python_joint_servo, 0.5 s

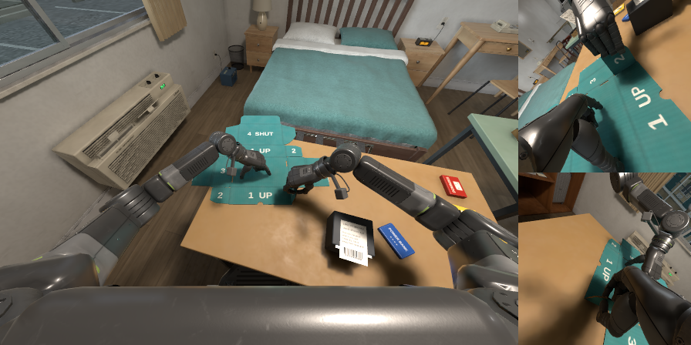R joints 38 47 -52 109 80 -65 -40, 370 -132 852, 0 0 -100, 9 100 0, 0, tips 17 36 107, 19 54 108, 6 43 71, -10 40 66, -21 39 60. L joints 47 20 -57 79 71 -63 -41, 475 11 813, 1 -1 -100, -16 99 -1, 73, tips 15 15 122, 15 -104 124, 6 -44 75, -10 -40 66, -21 -39 60. Torso joints 329. Base. Head 0 54. Camera 69 -1 1410, 57 0 -82, 0 -100 0
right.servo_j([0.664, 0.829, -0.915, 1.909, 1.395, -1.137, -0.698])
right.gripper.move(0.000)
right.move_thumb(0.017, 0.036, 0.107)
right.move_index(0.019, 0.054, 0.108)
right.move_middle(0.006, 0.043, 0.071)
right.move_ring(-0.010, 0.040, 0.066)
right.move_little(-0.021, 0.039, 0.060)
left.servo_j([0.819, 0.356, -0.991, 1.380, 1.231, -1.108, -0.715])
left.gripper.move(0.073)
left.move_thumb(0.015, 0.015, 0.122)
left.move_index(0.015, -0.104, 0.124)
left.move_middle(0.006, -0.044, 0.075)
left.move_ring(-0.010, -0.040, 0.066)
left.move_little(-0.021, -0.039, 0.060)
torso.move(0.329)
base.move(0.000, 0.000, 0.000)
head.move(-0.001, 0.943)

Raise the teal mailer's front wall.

right.servo_j([0.703, 0.798, -0.913, 1.856, 1.431, -1.182, -0.696])
right.move_thumb(0.020, 0.056, 0.093)
right.move_index(0.023, 0.035, 0.094)
right.move_middle(0.006, 0.043, 0.070)
right.move_ring(-0.010, 0.040, 0.063)
right.move_little(-0.021, 0.039, 0.058)
left.servo_j([0.804, 0.354, -0.998, 1.359, 1.227, -1.098, -0.731])
left.gripper.move(0.059)
left.move_thumb(0.015, 0.006, 0.124)
left.move_index(0.016, -0.091, 0.127)
left.move_ring(-0.010, -0.041, 0.066)
